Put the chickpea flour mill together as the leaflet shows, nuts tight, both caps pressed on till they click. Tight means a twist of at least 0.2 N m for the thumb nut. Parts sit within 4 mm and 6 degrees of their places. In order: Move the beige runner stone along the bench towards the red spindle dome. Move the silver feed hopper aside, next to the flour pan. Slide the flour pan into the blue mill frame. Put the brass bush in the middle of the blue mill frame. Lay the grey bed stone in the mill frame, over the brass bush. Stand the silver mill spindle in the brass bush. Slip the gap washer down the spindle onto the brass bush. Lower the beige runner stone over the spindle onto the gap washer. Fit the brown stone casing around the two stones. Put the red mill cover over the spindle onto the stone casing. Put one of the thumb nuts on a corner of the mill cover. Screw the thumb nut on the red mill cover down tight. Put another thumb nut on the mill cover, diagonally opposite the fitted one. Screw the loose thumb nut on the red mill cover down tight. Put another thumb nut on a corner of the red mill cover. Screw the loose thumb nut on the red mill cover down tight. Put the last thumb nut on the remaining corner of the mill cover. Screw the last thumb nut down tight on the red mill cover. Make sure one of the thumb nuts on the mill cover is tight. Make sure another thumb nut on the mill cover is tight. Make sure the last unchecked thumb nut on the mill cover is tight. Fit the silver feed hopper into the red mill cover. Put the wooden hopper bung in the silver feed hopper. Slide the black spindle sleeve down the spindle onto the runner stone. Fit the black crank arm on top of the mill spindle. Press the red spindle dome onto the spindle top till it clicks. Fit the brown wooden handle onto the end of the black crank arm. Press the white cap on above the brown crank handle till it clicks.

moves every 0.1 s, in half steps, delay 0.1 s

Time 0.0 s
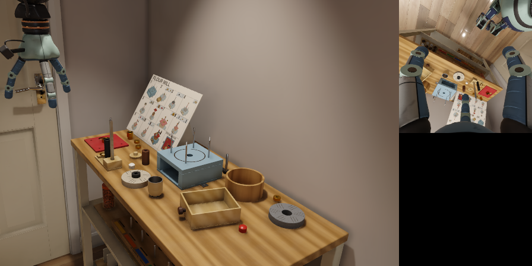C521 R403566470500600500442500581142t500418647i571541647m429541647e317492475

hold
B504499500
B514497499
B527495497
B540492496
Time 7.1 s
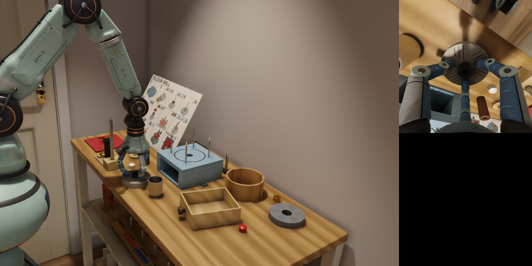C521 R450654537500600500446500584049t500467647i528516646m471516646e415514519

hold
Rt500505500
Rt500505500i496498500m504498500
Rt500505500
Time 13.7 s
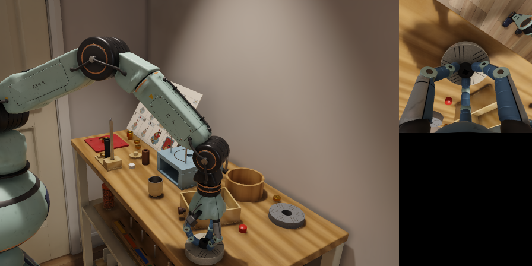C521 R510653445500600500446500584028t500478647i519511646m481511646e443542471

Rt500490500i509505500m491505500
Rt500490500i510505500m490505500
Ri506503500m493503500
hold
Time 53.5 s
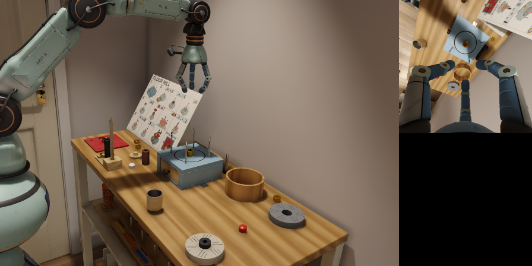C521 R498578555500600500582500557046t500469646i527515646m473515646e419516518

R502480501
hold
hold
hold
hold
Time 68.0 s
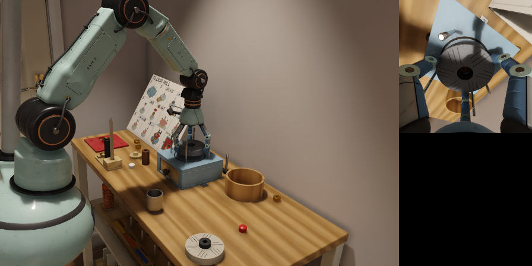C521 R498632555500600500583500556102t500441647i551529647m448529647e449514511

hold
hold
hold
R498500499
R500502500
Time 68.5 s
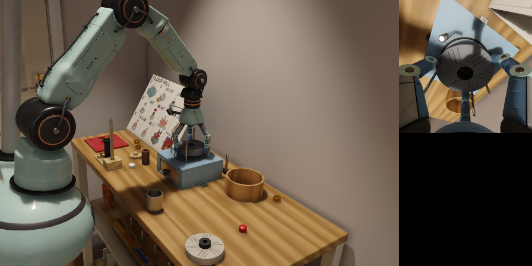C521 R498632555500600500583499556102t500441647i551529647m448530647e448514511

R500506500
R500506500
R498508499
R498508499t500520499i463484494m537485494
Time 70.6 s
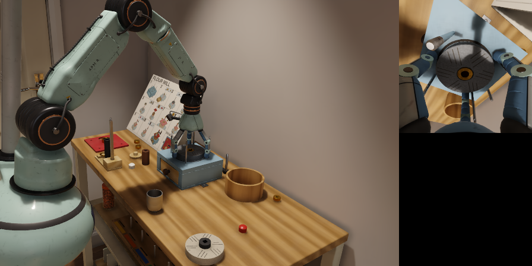C521 R498638555500600500583499556118t500432647i557533647m441534647e450516513

hold
hold
hold
R501484498
R500464500t500507500i496498499m506497500
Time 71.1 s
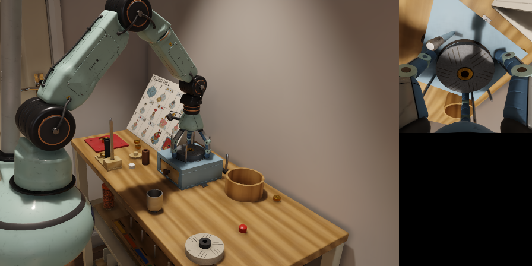C521 R498638555500600500583499556120t500432646i559534647m441534646e450516513

R496442499t500513500i491495499m511494500
R486428502i490494499m511493500
R460438502500496500500i489494500m511493500
R435456505499492502500t500503500i489493500m511493500
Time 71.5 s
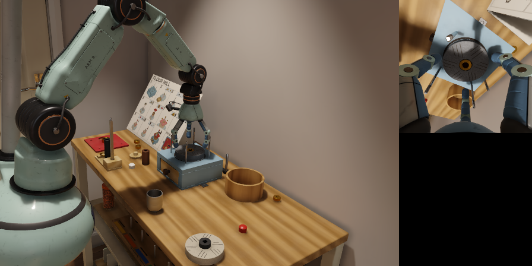C521 R497626555501600501583499556099t500443646i551530646m450529646e445511509

R421466507499492502500t500503500i489493500m511494500
R418470508499492502500t500506500i489494500m511494500
R420472506500492503500t500508500i490494500m510494500
R418472505502492501500t500511500i490494500m510494500
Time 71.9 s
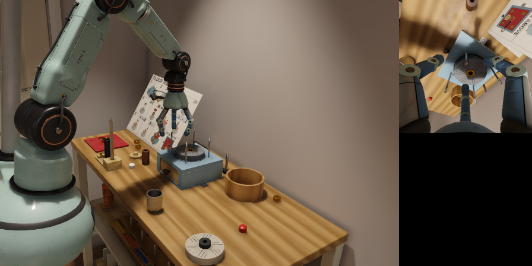C521 R481618557501600500579499561077t500448646i539522646m463521646e435504504

R417472506500492500500t500512500i490494500m510494500
R418472508499492502500t500512500i490494500m510494500
R420472509500492503500t500512500i490495500m509495500
R418472508500492503500t500512500i496498500m504498500
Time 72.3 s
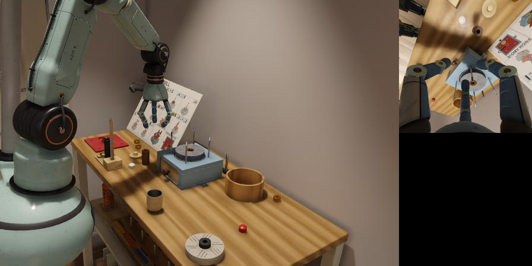C521 R463612558501600500576499566049t500462647i527515646m475514646e425499498

R418472505499492502500t500512500i496498500m503498500
R420472506499492502500t500502499i496498499m504498499
R418472508500492503500t500508496i485491494m515492494
R420472506500492503500t500504499i496498499m504498499
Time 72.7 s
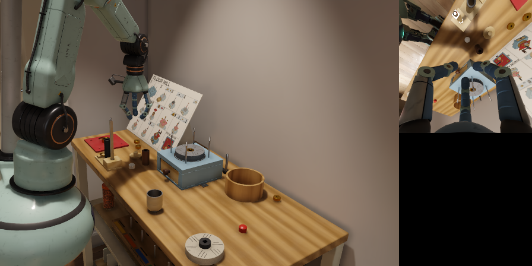C521 R448607560501600500572499570032t500475647i521512646m480511646e418496492

R420472506499492502500t500512497i490494495m510494495
R423476509499492502500t500499502i506504503m493504503
R444494507500494503500
R468510503
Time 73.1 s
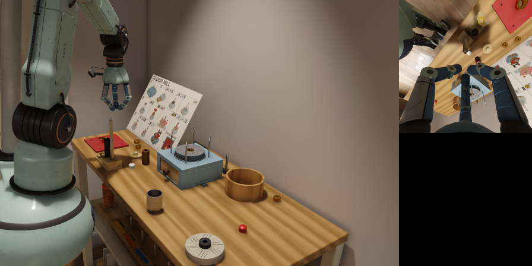C521 R428600561501600500567500574012t500483644i512507643m489506643e414494488

R487510500t500498501
hold
hold
hold
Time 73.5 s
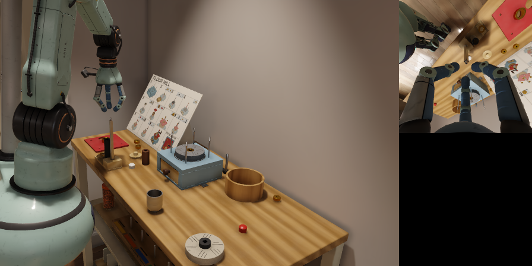C521 R424601562500600500566500575027t500478646i518511646m482511646e414494488

hold
hold
R500512503
R502524504500502500500
R503536502500504500500
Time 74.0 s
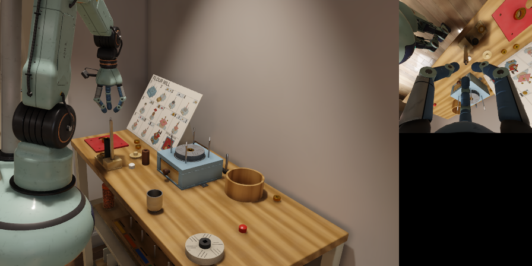C521 R424603562499600500566500575027t500478646i518511646m482511646e414494489

R502542501500504500500
R502544501
R500542500
R500534500
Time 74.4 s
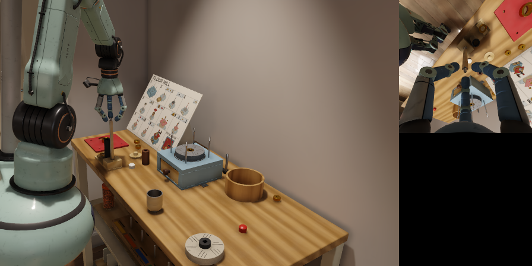C521 R424612563499600500568501573027t500478646i518511646m482511646e415496494

R500526500
R500514500
hold
hold
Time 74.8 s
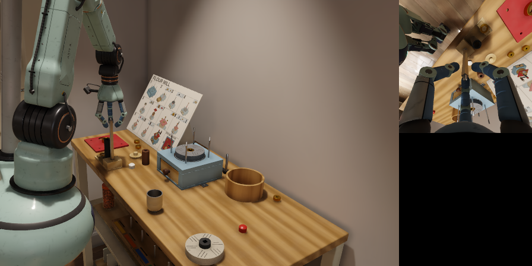C521 R424617563499600500568500573027t500478646i518511646m482511646e416497498

Rt500505500i497498500m504498500
hold
Rt500505500i497498500m504498500
Rt500505500i496498500m504498500
Rt500504500i497498500m504498500
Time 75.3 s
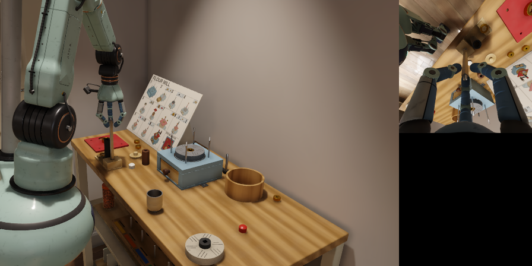C521 R424617563499600500568500573018t500483646i516509646m485509646e416497498

Rt500505500i496497500m504497500
Rt500505500i496497500m504497500
Rt500505500i496498500m504497500
Rt500501500i499500500m501499500
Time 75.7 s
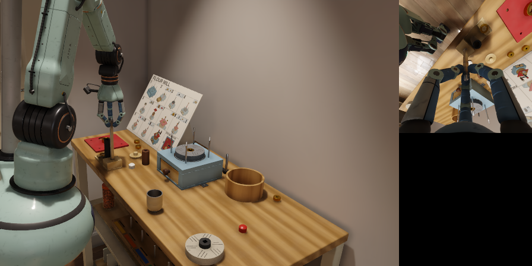C521 R424617563499600500568500573009t500488647i512507647m489507647e416497498

Rt500503498i496497498m505497497
Rt500506496i491495495m510494494
Rt500508496i490494494m511494493
Rm510494494
hold
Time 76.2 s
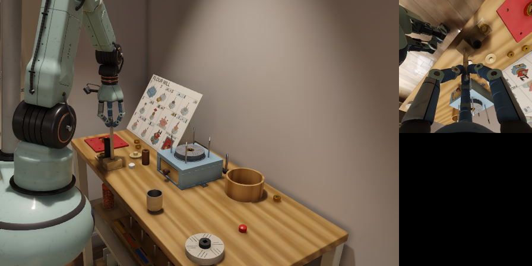C521 R424617563499600500568500573007t500489646i511506646m490506647e416497498

Ri491496495
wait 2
R500484500
R500464500
R500446500
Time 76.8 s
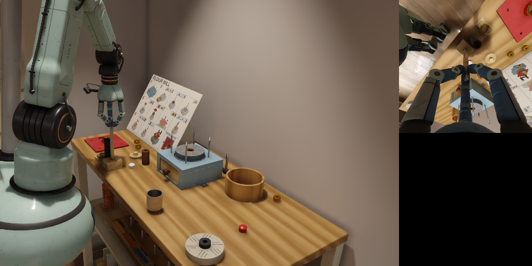C521 R424616563499600500568500573007t500490646i511506646m490506647e416496497

R499434502
R500418500
R500408500
R500402500
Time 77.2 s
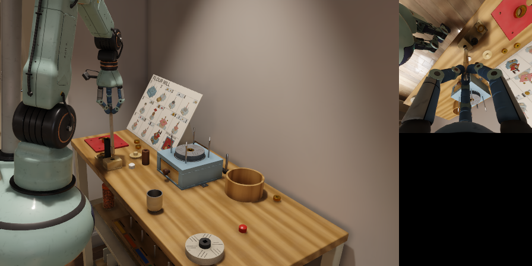C521 R424601563499600501568500573007t500490646i511506646m490506647e414494488

R506402499
R521408499
R540416498
R565438497
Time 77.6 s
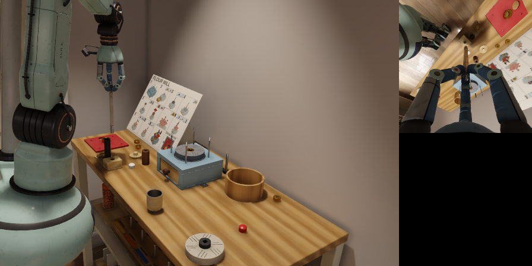C521 R426580562499600501568500574007t500490646i511506646m490506647e412493480

R585462495
R597484492498498499500
R597498492
R599504493
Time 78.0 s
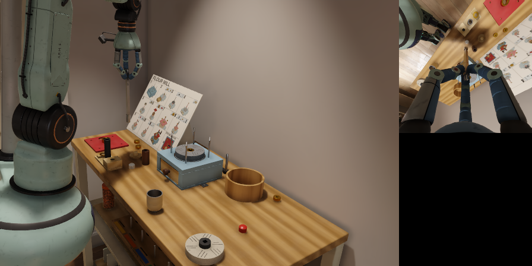C521 R443571561499600501567501574007t500490646i511506646m490506647e413493481

R600504491500498497500
R600506491
R600506491
R599504493500498497500
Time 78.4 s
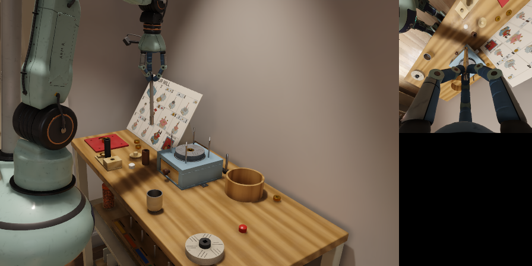C521 R464571559499600500567501575007t500490646i511506646m490506647e418494487

R599506493
R599514493
R593524494501498498500
R575548495i490497495m510495494
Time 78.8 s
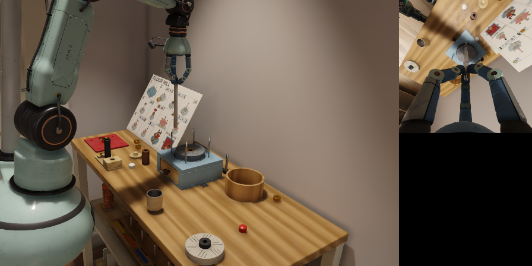C521 R486573557499600500566501575007t500490646i511506646m490506647e427498494

R554568496
R527564498
R508546499
R500524500
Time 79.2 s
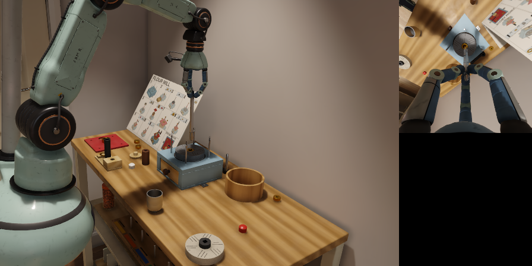C521 R498585556499600501565500576007t500490646i511506646m490506646e435502499

hold
hold
hold
hold
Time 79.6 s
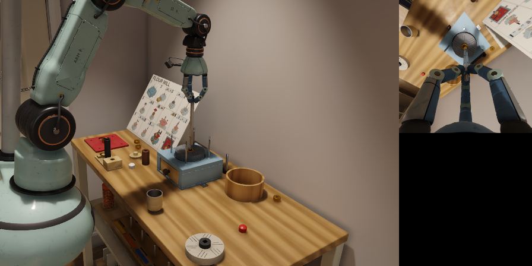C521 R498588556500600501565500576007t500490646i511506646m490506646e436503500

R500500500499498502500
R501504498499496502500
R503508500499494502500
R503510500497494500500
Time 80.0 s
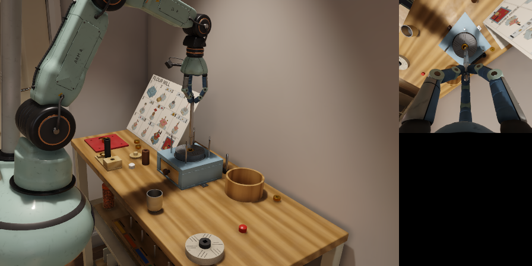C521 R498588556499600500564501577007t500490646i511506646m490506646e436503500

R503512500497494500500
R503512500498494503500
R501510498498494503500
R500510500499494502500
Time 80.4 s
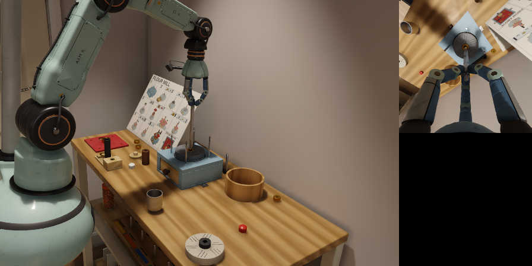C521 R499591555498600498561502579007t500490646i511506646m490506646e438504501

R500510500
R500510500
R500510500
R500512500
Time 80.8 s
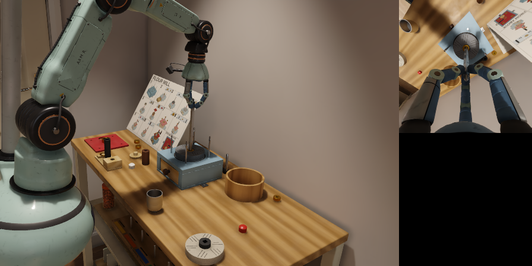C521 R499593555497600498558504581007t500490646i511506646m490506646e439505502

R500510500
R500510500
R500510500
R500510500
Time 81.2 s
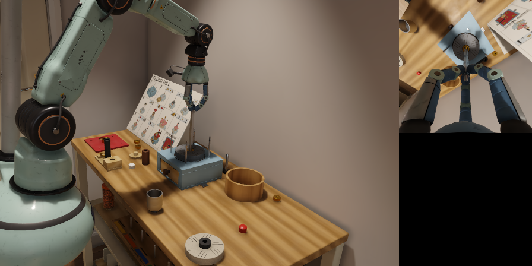C521 R499596555497600498558504581007t500490646i511506646m490506646e439505503

R500510500
R500510500
R500510500
R500510500
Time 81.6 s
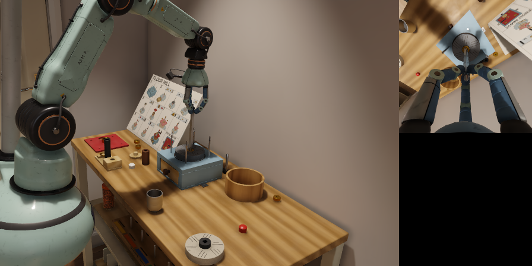C521 R499598555497600497558504581007t500490646i511506646m490506646e440506503

R500510500
R498510499
R498506499
hold
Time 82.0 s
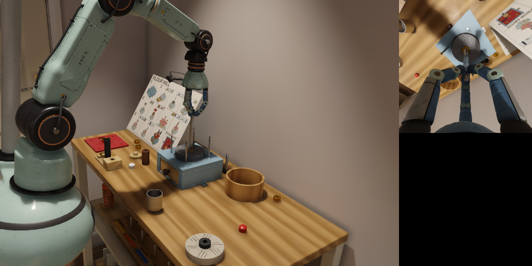C521 R499601555497600498558504581007t500490646i511506646m490506646e440506504

R500500500
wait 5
Rt500503499i495498498m505498498
Rt500499500i499500500m501500500
Rt500498500i502501500m498501500
Rt500496500i504502500m497502500
Rt500489500i509505500m491505500
